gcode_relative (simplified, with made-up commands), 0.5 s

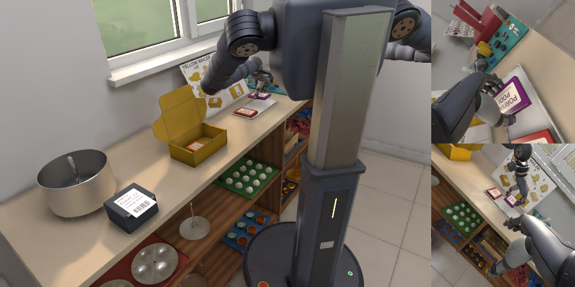R 441 -223 922, 4 8 -100, 50 86 9, 96, tips 15 -12 123, 21 106 124, 4 106 125, -12 106 122, -28 102 103. L 617 43 860, 15 16 -98, -76 66 -1, 65, tips 15 -8 125, 21 -87 125, 4 -88 126, -13 -85 122, -28 -84 109. Base. Camera -771 388 1433, 85 -5 -52, -11 -99 -8

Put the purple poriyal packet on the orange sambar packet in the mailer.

T2 G91 G1 X-91.2 Y77.9 Z10.9 A-0.3 B0.4 C-0.8 S50.0
